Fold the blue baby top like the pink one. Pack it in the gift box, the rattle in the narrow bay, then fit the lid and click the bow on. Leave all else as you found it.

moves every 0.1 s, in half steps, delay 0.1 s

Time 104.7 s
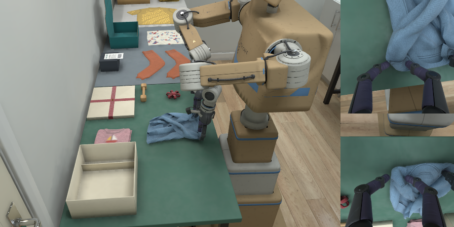C538 R527721534486599492503492400034t500475646i500525646e514624579 L530723496486599506499493600036t500527646i500474647e517625453

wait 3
R500498498t500504500i500496500 L502498502t500496500i500505500
hold
Rt500504500i500496500 L502498502t500496500i500505500
R502498498t500504500i500496500 L502498502t500496500i500505500
R500498498t500504500i500496500 L502498502t500496500i500505500
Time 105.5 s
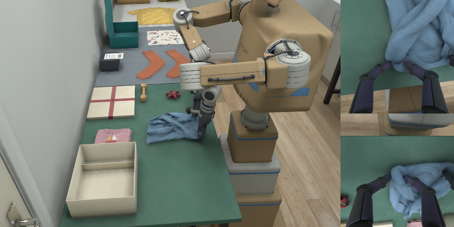C538 R526721534486599492503492400026t500479646i500521646e514624579 L529723496486599506499493600026t500522646i500479647e517625453

R500498498t500504500i500496500 L502498502t500496500i500505500
R500498498t500504500i500496500 L502498502t500496500i500505500
Rt500504500i500496500 L502498502t500496500i500505500
R500498498t500504500i500496500 L502498502t500496500i500505500
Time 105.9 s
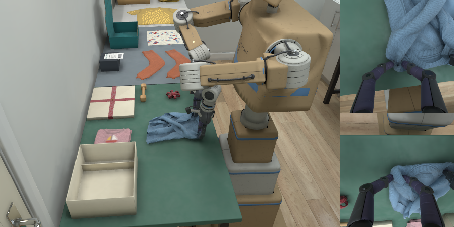C538 R526721533486599492503492400016t500484646i500517646e514625579 L529723497486599506499493600015t500517646i500485647e517625454

Rt500504500i500496500 L502498502t500495500i500505500
R502498498t500504500i500496500 L502498502t500495500i500505500
R502498498t500504500i500496500 L502498502t500495500i500506500
Rt500504500i500495500 Lt500495500i500506500
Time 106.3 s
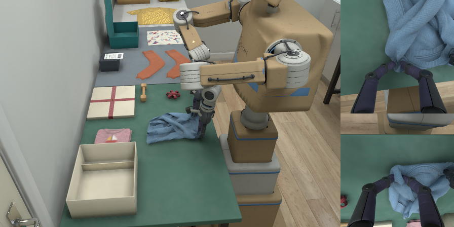C538 R526721533486599492503492400006t500490646i500512647e514625579 L529723497486599506499493600005t500512646i500490647e517625454

Rt500505500i500495500 Lt500494500i500507499
Rt500505500i500494500 Lt500493499i500508498
Rt500506499i500493499 Lt500496498i500506497
Rt500507499i500495499 Lt500492496i500512495
Rt500506497i500491496 Lt500488495i500518492
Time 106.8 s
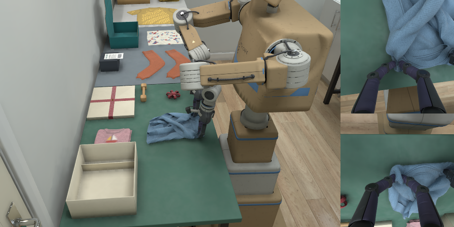C538 R526721533486599492503492400003t500492647i500511648e514625579 L529723498486599506499493600003t500510647i500491648e517625454

R502496500t500511495i500483493 L502496500t500483492i500525487
R502494500t500516492i500475488 Lt500481491i500527485
Rt500519491i500472486 L502494500
R502494500 L502492500
R502490500 L502490500
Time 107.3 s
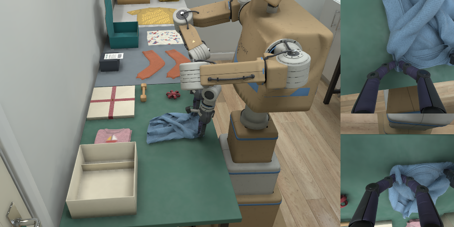C538 R526721533486599492503492400001t500493647i500510648e514624579 L529723498486599506499493600001t500510647i500492648e517625454

R502486498t500518490 L504488500
R502482498 L504482498
R502476500 L502476498
R502470500 L500470500
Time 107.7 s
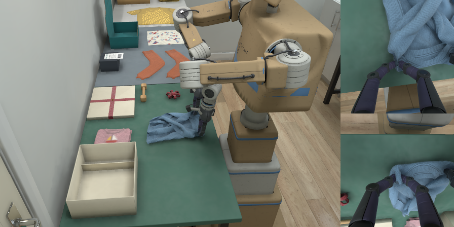C538 R526719533486599492503492400001t500493647i500510648e513623579 L530720498486599507499493600001t500510647i500492648e517623454

R502474500 L502476500
L502486500
hold
hold
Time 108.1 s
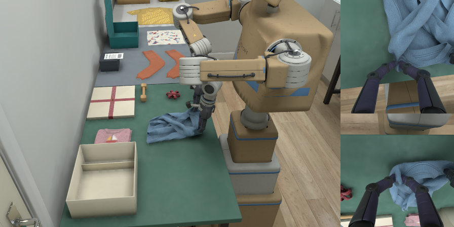C538 R526714533486599492503492400001t500493647i500510648e513619579 L529716498486599507499493600001t500510647i500492648e517620454

hold
R500484500498500500500 L500484498
R498472500 L496468496504500500500
R498468500496500500500 L492462496
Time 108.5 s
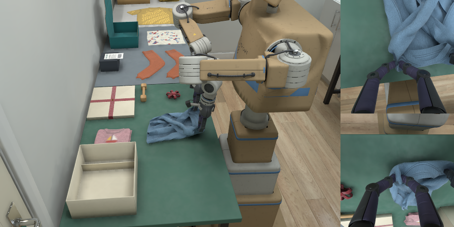C538 R525712533486599491503491400001t500493647i500510648e513619579 L529714497486599507499493600001t500510647i500492648e517619454

R498472498496500500500e497474516 L492466496504502500500
R500480500 L496478498
L500490500502500500500
hold
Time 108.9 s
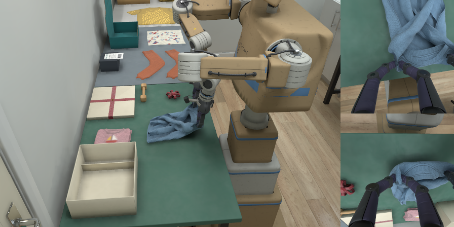C538 R525708533486598489503489401001t500493647i500510648e513614581 L527709497486599510500490600001t500510647i500492648e516614450

hold
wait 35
R502496500 L502496498
R494482500498498502500 L494482498500500502500
R486468500496498502500 L486466496502500504500
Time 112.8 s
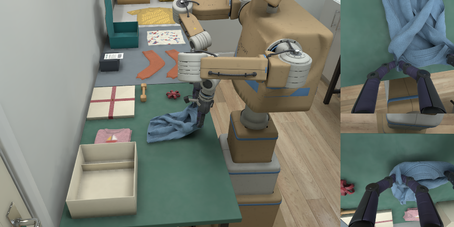C538 R524708533486598489503489401001t500493647i500510648e513614581 L527708497486598510500490600001t500510647i500492648e515614450

R484462501496500502500 L484458497
R484462499496500504500 L484460497504500502500
R484462501 L484460497504502504500
R482462501498500502500 L482460497
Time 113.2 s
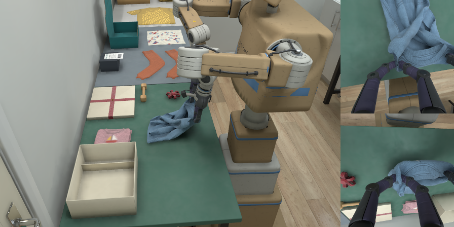C538 R520700533484598486504486401001t500493647i500510648e513608585 L523700496484598512500488599001t500510647i500492648e515608446

R478466499498500504500 L478464497500500504500
R476470497 L474470497
R474474497500500504500 L472474495500500502500
R474476497 L472476495500500504500
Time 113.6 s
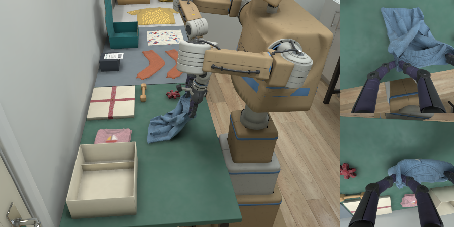C538 R515693533482597485504485401001t500493647i500510648e513603588 L518693496481597513501487599001t500510647i500492648e515602443

R474474497500500504500 L472474495
R474474497500500504500 L472476495500500504500
R472484495500500504500 L470484495500500504500
R470494495500500504500 L468492495500500506500
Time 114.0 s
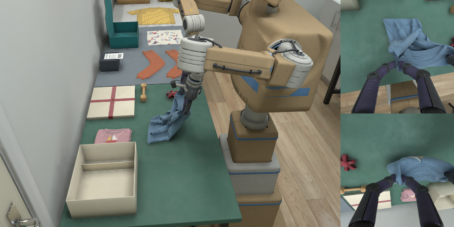C538 R509689532480597485505486401001t500493647i500510648e514600590 L511689495479597513501487599001t500510647i500492648e516599440

R468498495500500506500 L468496495500500506500e502494494
R468496495500500506500 L470498495500500506500
R468496495500500506500e500496496 L468498495
R472498495500500506500 L472496495500500504500
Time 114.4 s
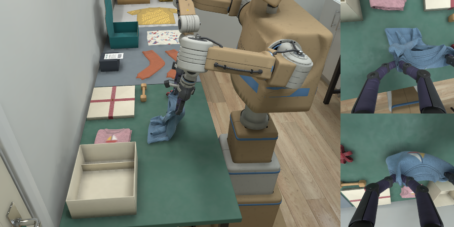C538 R501689531477596485505486401001t500493647i500510648e514600590 L503689494475596513502487599001t500510647i500492648e516598438

R482498497 L482498497
L496498498
hold
hold
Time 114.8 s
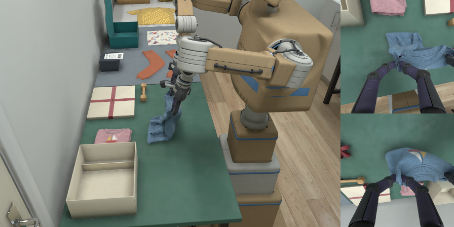C538 R498689531475596485506486401001t500493647i500510648e514599589 L500689494474596513502487599001t500510647i500492648e516598437

hold
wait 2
R490504498500500502500 L490504498500500502500
R478512495 L476512497500500504500
R474516495500502504500 L470516495498500504500
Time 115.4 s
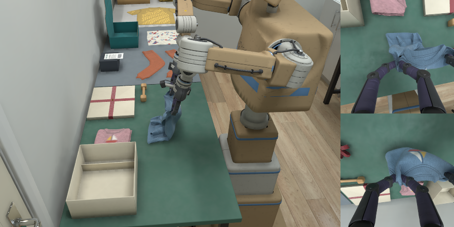C538 R496690531474595485506486401001t500493647i500510648e514601589 L498689493473596513502487599001t500510647i500492648e516599437

R474516495 L470514493498500504500
R476514495502500504500 L472514495500500504500
R476514495502500504500 L470514495500500504500
R474514495500500506500 L470514495498500504500
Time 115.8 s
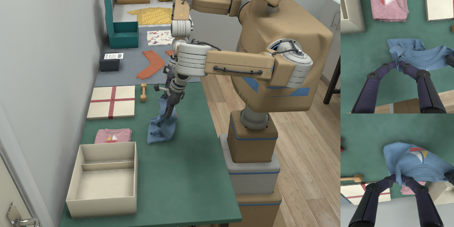C538 R491693530472595486505487401001t500493647i500510648e513603587 L492693493472595512502488599001t500510647i500492648e516602437

R474514495500500506500 L472516495498500504500
R480518495 L478518495500498504500
R484522495502500504500 L482522497500498504500
R486524494 L484524497498500504500
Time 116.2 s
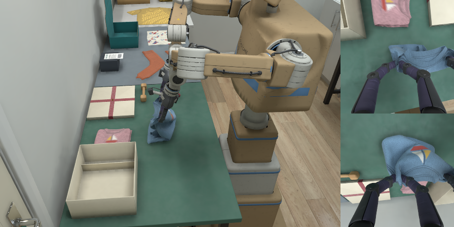C538 R485698529470594487506488401001t500493647i500510648e513607584 L485697492469594511502489599001t500510647i500492648e515606438

R486522496 L486524494498500504500
R488522496500500504500 L486522496500500504500
R488524496 L486522496500500504500
R488524496 L486522496
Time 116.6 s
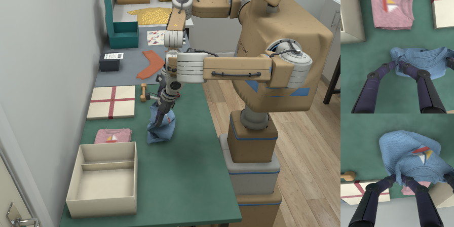C538 R481703528468594488506489401001t500493647i500510648e513611583 L482703491467594510502490599001t500510647i500492648e515609438

R486524496502502502500 L486524496498500502500
R490528496 L490528496498500502500
R492530496e501520480 L492532496498498502500
R494532498502500502500 L494534498
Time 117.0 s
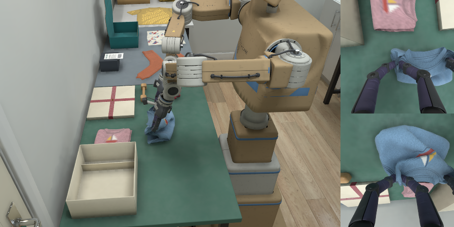C538 R478709527467594489505490401001t500493647i500510648e513615580 L478708490466594509502491600001t500510647i500492648e515613440

R496530498 L494530500
R500520498 L498520498498500500500
R502506500
hold
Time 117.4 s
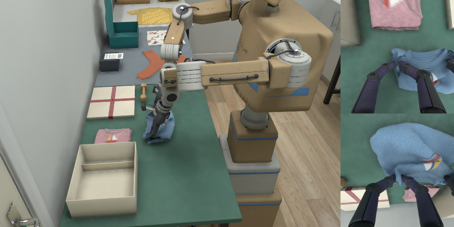C538 R477715526466594490505491401001t500493647i500510648e513619577 L477715490466594508501492600001t500510647i500492648e515618442

hold
hold
R496498500 L496498498
R488498500 L490498496
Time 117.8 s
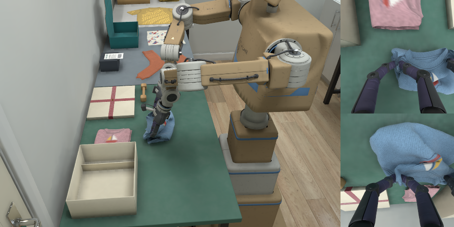C538 R477715527466594490505491401001t500493647i500510648e513619577 L477715490466594508501492600001t500510647i500492648e515618442

R486500498 L490500496
R486500498 L490500496
R486500500 L490498496
R486498500 L490498496
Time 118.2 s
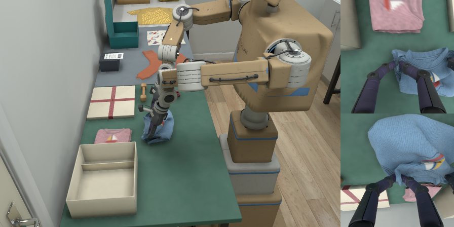C538 R473716526466594490505491401001t500493647i500510648e513620576 L474716489466594508501492600001t500510647i500492648e515618443

R484500501 L488502496
R484504499 L488504496
R482506499 L486504496500500502500
R482504499 L488504494
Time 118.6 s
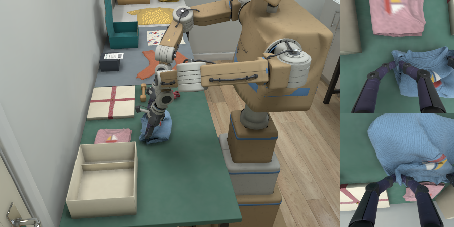C538 R469717526467594490505491401001t500493647i500510648e513621575 L471717489466594508501492600001t500510647i500492648e515619443

R490500500 L494502496
hold
hold
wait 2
R502498502
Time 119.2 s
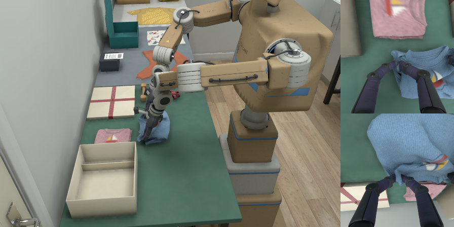C538 R467718526466594490505491401001t500493647i500510648e514622573 L469718488465593508501492600001t500510647i500492648e515620444

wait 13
R512480502498500504500 L510480500502500502500
R522460501496500506500 L516462499504502506500
R526452501496498506500 L518452499504502506500
R526454501496498506500e497470520 L518452499504502506500
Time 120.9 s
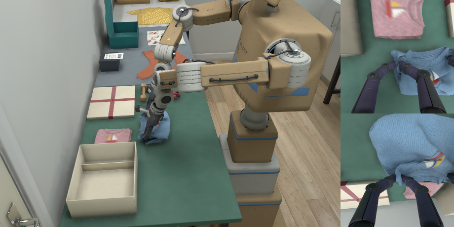C538 R469714526464593488505489401001t500493647i500510648e513619577 L470714488464593509502491600001t500510647i500492648e515617441

R524454499496498506500e499470516 L516454499504502506500
R526452499496498506500e499470520 L516452499504502506500
R524448501494498506500e499470526 L520448499504502508500
R524444501494498508500e501468524 L524444499504504510500
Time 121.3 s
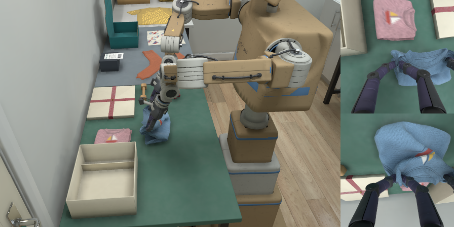C538 R474705526460590485507487401001t500493647i500510648e513612582 L473704488459590513504488599001t500510647i500492648e515611435

R524438501494496510500 L522440497504504512500
R524438499494496512500 L522440497504504512500
R524440499494496512500 L524440499506504512500
R522442499494498512500 L524440499506502512500
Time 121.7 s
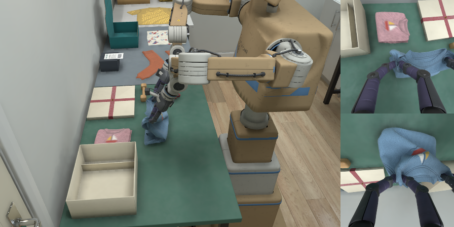C538 R478692526453586480511483402001t500493647i500510648e513605587 L478692488452586517508485598001t500510647i500492648e516603429

R524440499494496512500 L524440497506502512500
R524440499494496510500e508464514 L524442499504504512500
R518440499494498512500e510458512 L518440497504504512500
R512442500496498512500 L512440498502504512500
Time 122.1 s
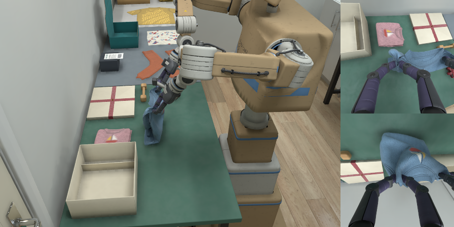C538 R483680526447581475515480403001t500493647i500510648e515598591 L482680488445581522512481597001t500510647i500492648e518596425

R510440498496496514500 L510438498502502514500e514458490
R510440498496496514500 L510440498502502514500i500527486e514460494
R510440498496498514500 L510440498502502514500e514466492
R508442498496498514500 L508442498502504514500e516468489
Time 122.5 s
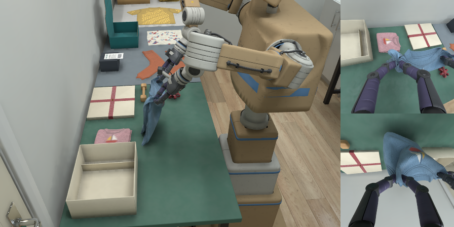C538 R484667525440574471520478404001t500493647i500510648e517589592 L484667487438574526516480597001t500510647i500492648e521587423

R510440498496498514500 L508442498502504514500
R508440500496498514500 L508440498504502514500
R502442498496496514500 L502442500503502516500
R492444498497498516500 L492444500503502516500
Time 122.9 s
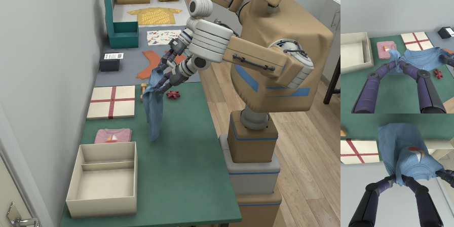C538 R485655525433567468523478405001t500493647i500510648e520581591 L485655487432567529520479596001t500510647i500492648e525580421

R488446500499498516500 L488446500501502516500
R488446500499498516500 L488444500501502516500
R488444500499498516500 L488442500503502516500
R490448500497498516500 L490448500503502516500
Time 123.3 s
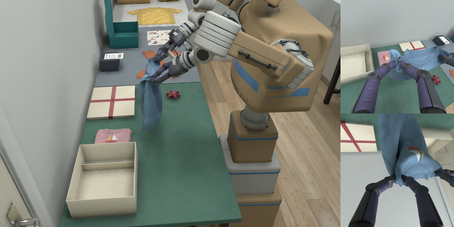C538 R482642525426557465528480406001t500493647i500510648e524575594 L482642487424557531525481595001t500510647i500492648e529574418

R494466500 L494466500
R500486500 L500486500500502504500
R502496500
hold
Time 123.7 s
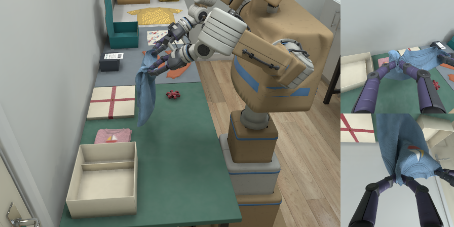C538 R481636525423553464530480407001t500493647i500511648e525574595 L480636486422553533527481595001t500510647i500492648e530573417

hold
hold
L504498502
R504498500 L504498502
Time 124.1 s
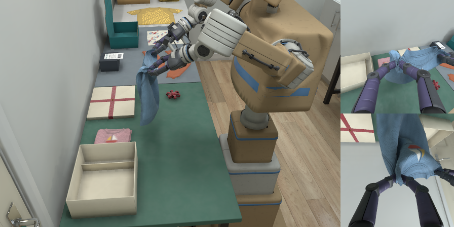C538 R481636525423553464530480407001t500493647i500511648e525574595 L480636486422553533527481594001t500510647i500492648e530574417

L504498502
hold
hold
hold
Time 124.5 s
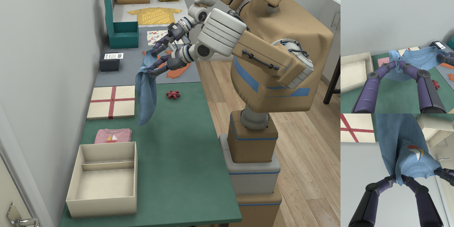C538 R481636525423553464530480407001t500493647i500511648e524574595 L480636487422553533527481594001t500510647i500492648e530574417

hold
hold
hold
hold
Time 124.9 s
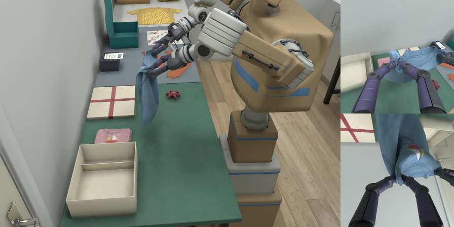C538 R481636525423553464530480407001t500493647i500511648e524574595 L480636487422553533527481594001t500510647i500492648e530574417

hold
hold
hold
hold
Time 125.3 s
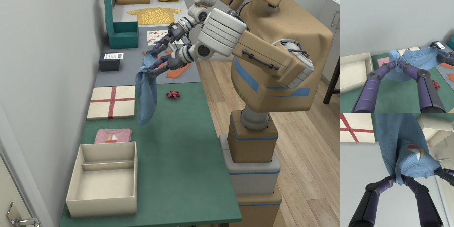C538 R481636525423553464530480407001t500493647i500511648e524574595 L480636487422553533527481594001t500510647i500492648e530574417

B500504500
B500516500
B500530500
B500535499
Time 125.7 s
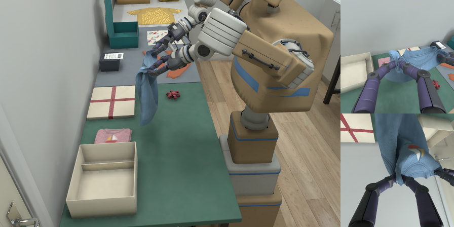C538 R481637523423552464530479407001t500493647i500511648e525574592 L480636485422553533527482595001t500510647i500492648e530574414

B500530499
R504498504 B500518500
hold
hold
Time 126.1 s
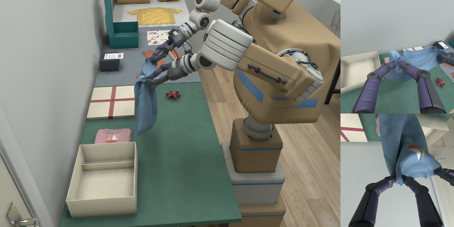C538 R481636508423553465530481407001t500493647i500511648e525574581 L481636470422552533527481594001t500510647i500492648e530574402

hold
hold
hold
hold
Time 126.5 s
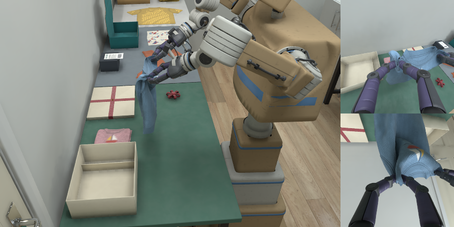C538 R481637510423552464530480407001t500493647i500511648e525574580 L481636472422553533527482594001t500510647i500492648e530574402

hold
hold
hold
R494504502 L494504502
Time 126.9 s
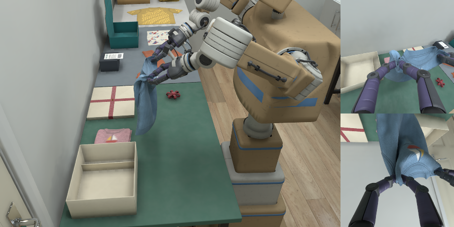C538 R481637510423553464530480407001t500493647i500511648e525574580 L481636472422553533527481594001t500510647i500492648e530574402

R484512505500500498500 L484512505500500498500
R478516507 L478516507
R478516507 L478516507
R478516507500500500500 L480516507500500500500
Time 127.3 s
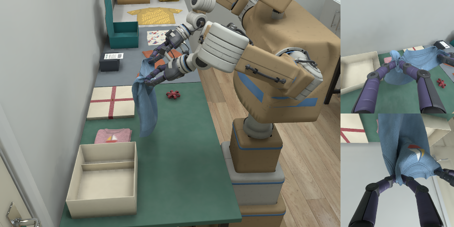C538 R478639510423553464529480407001t500493647i500511648e523578583 L477639473422554533527481594001t500510647i500492648e528577402

R480516507500500498500 L482516507500500498500
R482514507 L482514505
R480514507 L480514505
R480514505500498498500 L480516505500500498500
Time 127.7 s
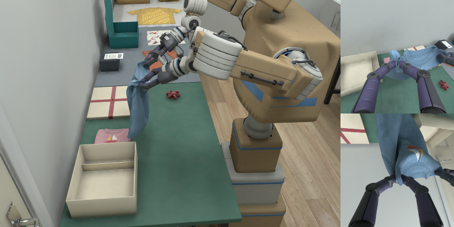C538 R473643512424554464529479407001t500493647i500511648e522584587 L472643474423554533527481595001t500510647i500492648e525582401

R480516505 L480516507
R486518502 L486518504
R492520500500500498500 L492520500500500498500
R496522500 L496522498
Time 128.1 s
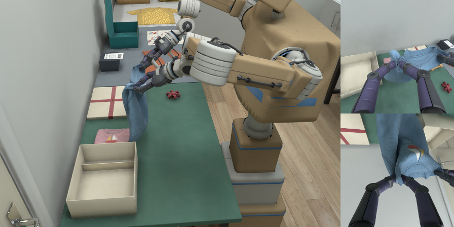C538 R468647513425555464530479407001t500493647i500511648e521590590 L468647475423556532526481595001t500510647i500492648e524586402

R496524498500500498500 L496522500502500498500
R494524500 L496524500
R494522500500500498500 L494524498500502498500
R496522498e498514502 L494522500
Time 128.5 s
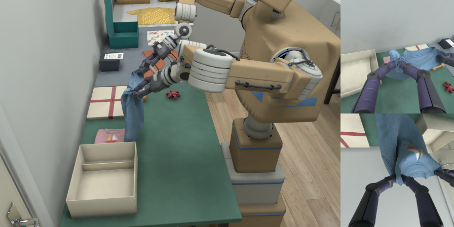C538 R466653513426557464529479407001t500493647i500511648e520594590 L466653475424557533526480595001t500510647i500492648e522591401

R498522498500500498500 L496522500500500498500
R506522500500500496500 L506522500502500496500
R518522499 L518522501
R524522499500500496500 L524522501500500496500
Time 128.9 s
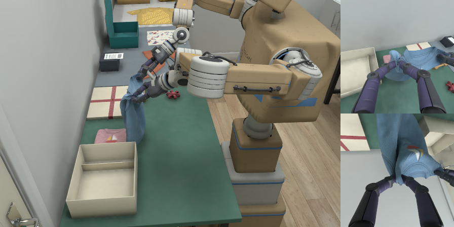C538 R465659513427558464528478407001t500493647i500511648e519597590 L465658475426558533526479594001t500510647i500492648e521595400

R524522499500500494500 L524522499500500496500
R522524501500500494500 L524524499500500496500
R524524499500500496500 L524524501500500494500
R524522499500500496500 L522522501500500494500e494508508
